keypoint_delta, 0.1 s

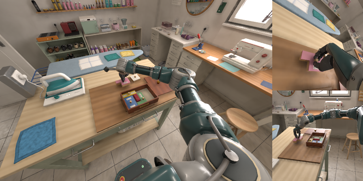R -107 496 556, 0 100 0, -13 0 99, 7, tips 15 34 124, 24 55 125, 6 56 125, -10 40 61, -21 40 55. Base. Head -26 48. Camera 571, 0 75 66, 100 0 0

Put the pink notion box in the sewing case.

R510459495500501506502501493t501509497i499495498m500495498r500500498l500500498
